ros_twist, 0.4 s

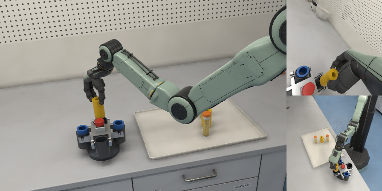R 809 20 1117, -2 0 -100, 99 -12 -2, 36, tips 20 27 149, 31 82 150, 8 83 150, -13 52 68. Base. Camera -63 707 1686, 59 -66 -46, -77 -63 -7

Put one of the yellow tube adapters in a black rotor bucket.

twist: {linear: {x: 0.004, y: 0.001, z: -0.007}, angular: {x: 0.00, y: 0.00, z: 0.00}}
gripper: {position: 0.022}
thumb: {thumb_x: 0.000, thumb_y: 0.000, thumb_z: 0.000}
index: {index_x: 0.000, index_y: 0.000, index_z: 0.000}
middle: {middle_x: 0.000, middle_y: 0.000, middle_z: 0.000}
ring: {ring_x: 0.000, ring_y: 0.000, ring_z: 0.000}
cmd_vel: {linear: {x: 0.000, y: 0.000}, angular: {z: 0.000}}
